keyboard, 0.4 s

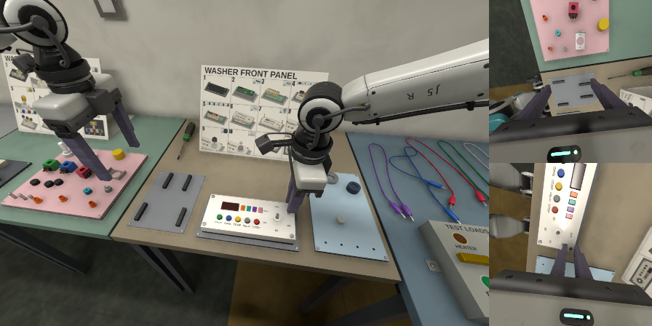R 117 402 263, 0 100 0, 5 0 100, 17. L -289 302 323, 0 100 0, 14 0 99, 101. Base. Camera 450, 0 70 71, 100 0 0

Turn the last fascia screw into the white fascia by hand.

R> r8 w1 x4
